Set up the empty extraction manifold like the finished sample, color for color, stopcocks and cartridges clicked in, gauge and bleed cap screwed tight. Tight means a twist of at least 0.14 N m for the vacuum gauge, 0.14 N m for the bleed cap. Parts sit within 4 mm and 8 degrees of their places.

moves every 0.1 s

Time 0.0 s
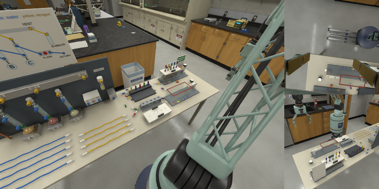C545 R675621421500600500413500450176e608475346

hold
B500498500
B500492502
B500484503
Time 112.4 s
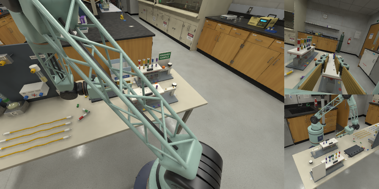C545 R471615390591516538540491409027e434493333

R440504486492475506500
R441506486492475506500
R442507487491475507500
R443509488491475507500
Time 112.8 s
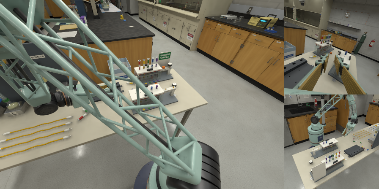C545 R445618384570528566571485431027e431486311

R443510488491474507500
R443513488491474507500
R444514489491474507500
R444516491490474507500
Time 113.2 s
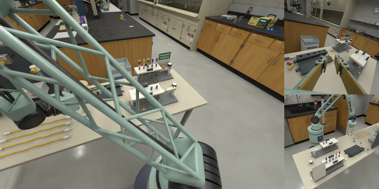C545 R424622379544539581590485459027e433480297

R445517491490474507500
R445519492490473508500
R446522493490473508500
R448525494490474507500
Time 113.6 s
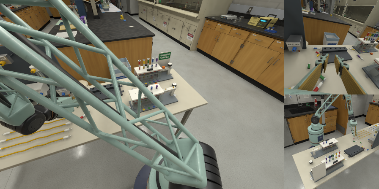C545 R396631375505553585600491500027e435477293

R450529496491476506500
R454534499492481506500
R459538502494486505500
R472536505496491503500
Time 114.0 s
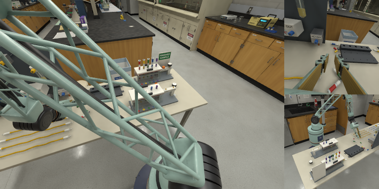C545 R378643374483560578597497523027e430483298

R486530507
R494523508498497502500
R498516507
R500508504499498501500
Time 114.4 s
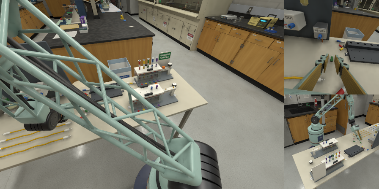C545 R372655377478561576596499529027e423490303

hold
hold
hold
hold
